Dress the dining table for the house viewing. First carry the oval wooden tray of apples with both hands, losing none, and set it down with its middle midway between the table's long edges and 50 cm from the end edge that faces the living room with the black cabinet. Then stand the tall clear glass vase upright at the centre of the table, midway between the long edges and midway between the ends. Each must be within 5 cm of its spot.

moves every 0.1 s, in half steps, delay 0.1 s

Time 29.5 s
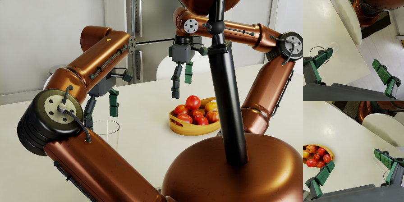C525 R527641566500600500463500407138e612598553 L462639493500600500463500407138e450588405

hold
R500504500 L500506500e490516505
R497518501e497514498 L497520501e470548510
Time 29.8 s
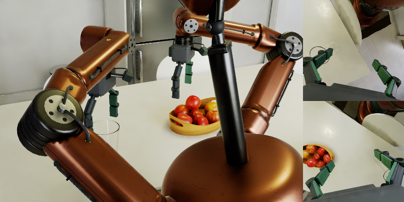C525 R527641566500600500463500407138e612598553 L462639493500600500463500407138e450588405

R494538501e494530494 L496540500e453582518
R494558501499500497500e492542490 L493560500499500497500e444604522
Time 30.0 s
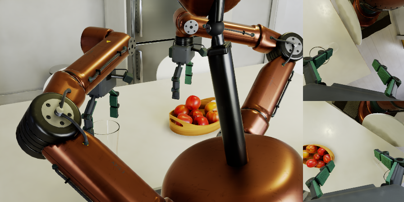C525 R527642566500600500463500407138e612598553 L462641493500600500463500407138e449590406

R494566501e494550487 L494568501e444610522
R498564499e495552485 L499566502e451600522
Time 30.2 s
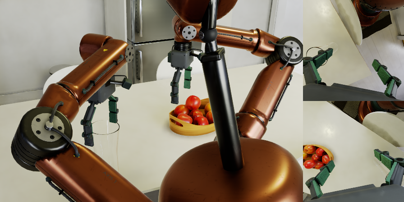C525 R526647566501600500463500407138e612602553 L461646493501600500463500407138e444599407

R501558498e498552485 L500558500e459590521
R501552498e499552483 L503552499e464580520
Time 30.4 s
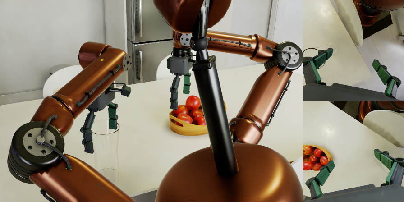C525 R526653566501600500463500407138e611606552 L461652493501600500463500407138e440608409

R503552499e499554483 L501552498e466580521
R504548498e500554481 L504548498e467578522
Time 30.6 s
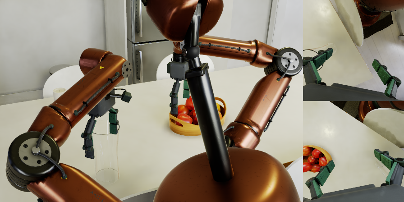C525 R526657566501600500463500407138e611610550 L461656493501600500463500407138e437614411

R507536497500500500500e499554478 L505536496499500502500e472568523
R507518497501500503500 L507518497e484544518
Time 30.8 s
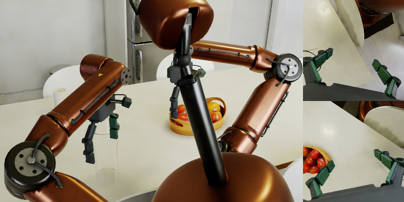C525 R526662566501600500463500407138e611615549 L461660493501600500463500407138e434621412

L507504497e492524509
hold
